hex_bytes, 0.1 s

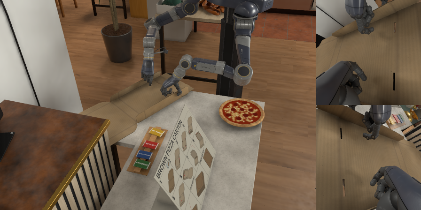R -107 1090 1629, -12 98 15, 0 15 -99, 37, tips 12 11 114, 15 83 114, 6 44 74, -10 40 66, -21 39 59. L 23 1090 1471, 12 98 -15, 97 -15 -19, 39, tips 13 -10 114, 15 -84 115, 6 -44 74, -10 -41 66, -21 -39 60. Base. Camera 1121, -3 62 79, 100 5 0

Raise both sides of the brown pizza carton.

81A83781178A86E8B2A718008008008008008008008008008008008008008008008187CB81186C86E749A53800800800800800800800800800800800800800800800800800800
